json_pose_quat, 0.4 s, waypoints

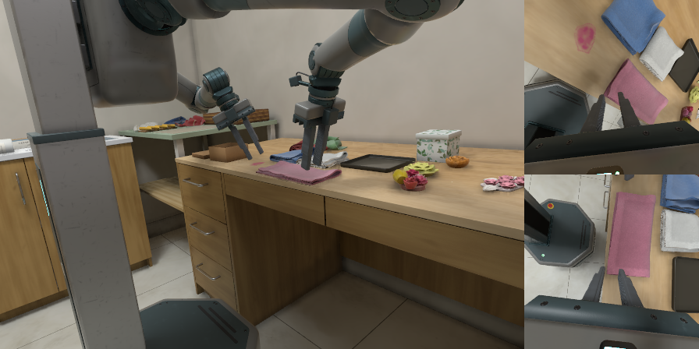R 388 -275 792, 9 33 -94, 100 -5 7, 31. L 395 -19 796, 26 -31 -92, 64 -65 40, 31. Base. Camera -209 -832 962, 59 77 -23, 78 -62 -9
{"right": {"position": [0.388, -0.275, 0.792], "rotation": [0.091, -0.711, -0.682, -0.150], "gripper": 0.031}, "left": {"position": [0.395, -0.019, 0.796], "rotation": [0.194, 0.907, 0.368, 0.063], "gripper": 0.031}, "base": [0.000, 0.000, 0.000]}

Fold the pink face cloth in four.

{"right": {"position": [0.393, -0.267, 0.807], "rotation": [0.098, -0.753, -0.641, -0.108]}, "left": {"position": [0.410, 0.003, 0.815], "rotation": [0.192, 0.907, 0.371, 0.057]}, "base": [0.001, 0.000, 0.000]}
